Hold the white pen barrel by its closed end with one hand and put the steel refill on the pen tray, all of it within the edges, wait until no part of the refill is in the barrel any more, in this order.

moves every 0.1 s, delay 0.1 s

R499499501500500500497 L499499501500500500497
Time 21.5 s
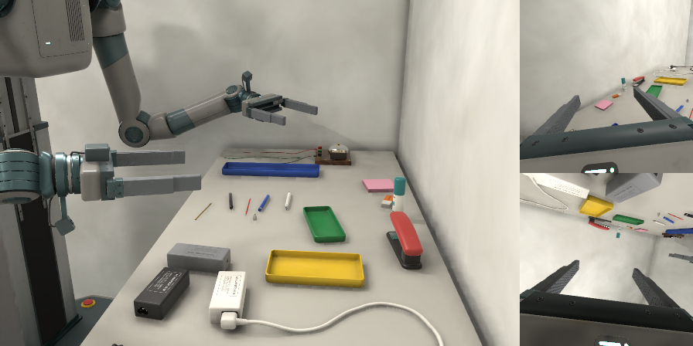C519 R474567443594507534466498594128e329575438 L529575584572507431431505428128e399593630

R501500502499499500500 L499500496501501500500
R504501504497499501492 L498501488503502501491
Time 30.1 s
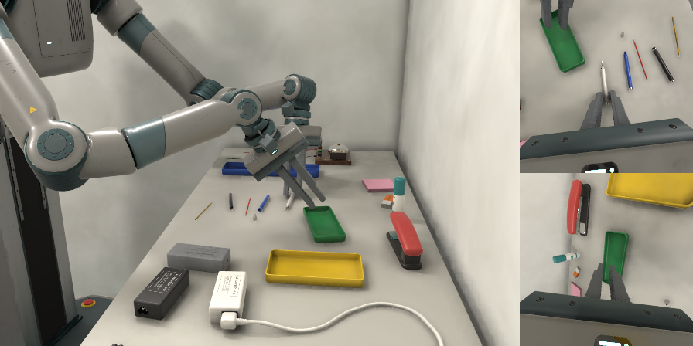C519 R533602491559579514420560498015e416562448 L521615533493593465402500520020e459566608

L499499500
hold
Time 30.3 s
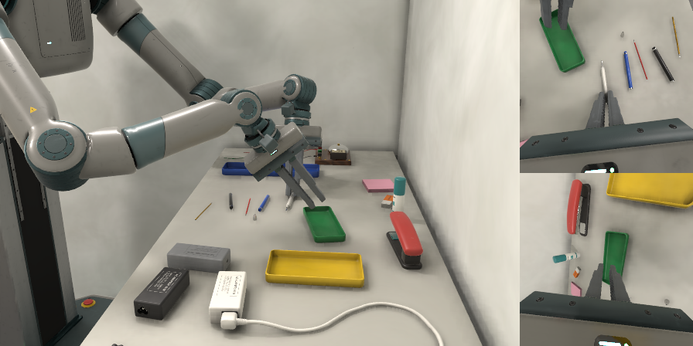C519 R533602491559579514420560498015e416562448 L521615533493593465402500520008e459566608

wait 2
L500493500
L501485499
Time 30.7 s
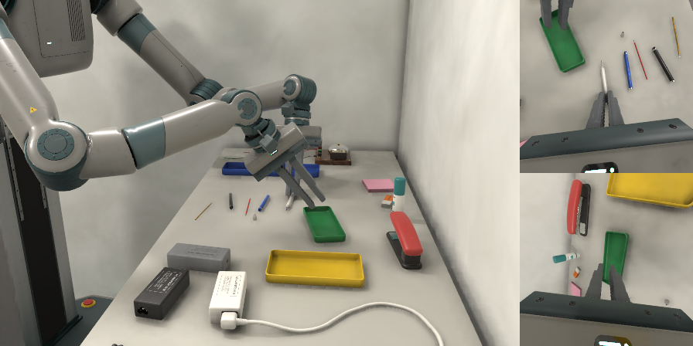C519 R533602491559579514420560498015e416562448 L521615533493593465402500520008e459566608

L504472495500498500500
L508463489501496500500
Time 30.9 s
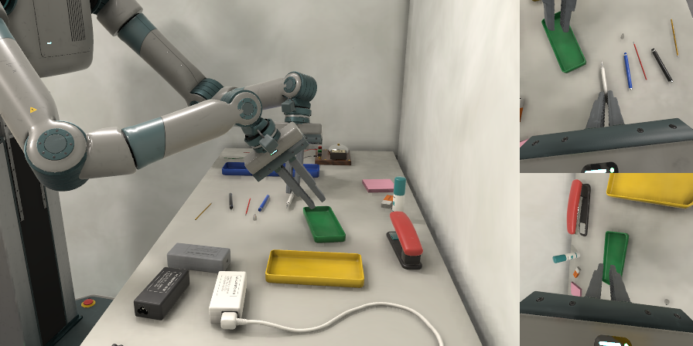C519 R533602491559579514420560498015e416562448 L521613533493593465402500520008e460566608

L514468480504490500500
L520481473506485500500
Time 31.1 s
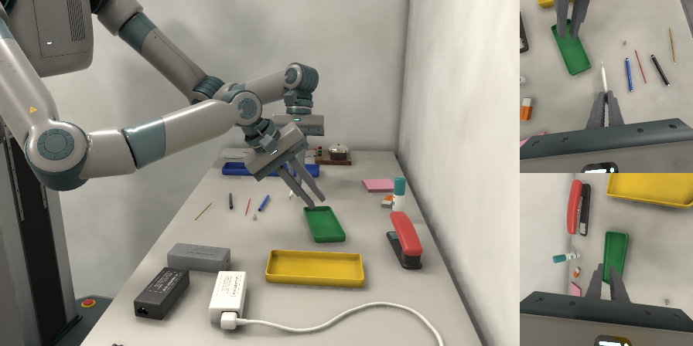C519 R533602491559579514420560498015e416562448 L523606531494594465402500517008e462564607

R500501501 L523493470507482500500
R501503502 L522499472507482499500e511479464
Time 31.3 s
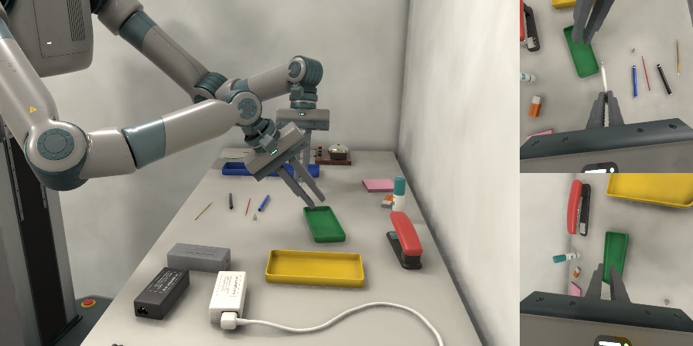C519 R533602491559579514420560498015e416562448 L527604526496595469400498508008e464560601

R502504504 L517500479505486498500e508483473
R501503505 L511500486503490498500
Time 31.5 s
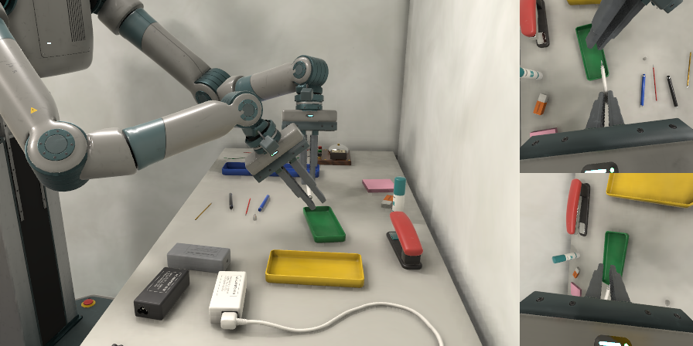C519 R534603492559579514420560498015e416562449 L532604520500596473400498496008e467555592

L506499493
R499501502
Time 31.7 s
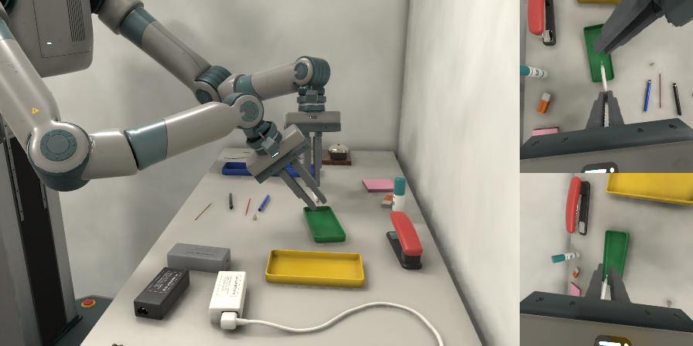C519 R534604492559579514420560498015e416562449 L533604519501597474400499492008e468555591

hold
hold
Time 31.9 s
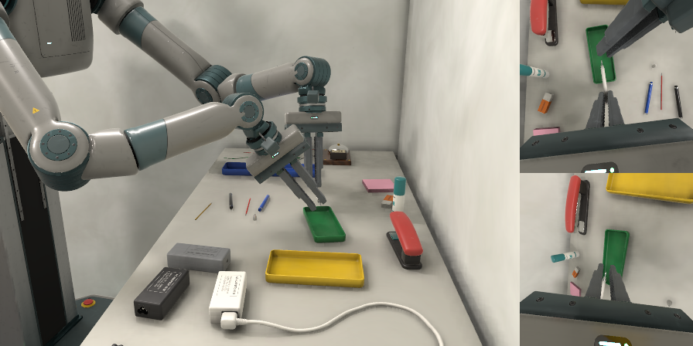C519 R534604492559579514420560498015e416562449 L533604519502597474400500491008e468554590

hold
hold
R502501504500501501500
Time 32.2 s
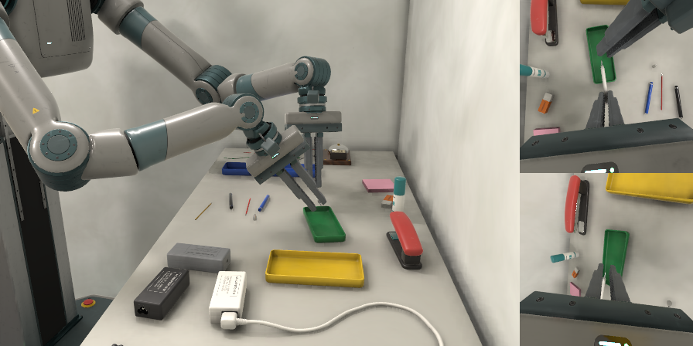C519 R534604492559579514420560498015e416562449 L533604519502597474400500491008e468554590

R504504507
R505506511
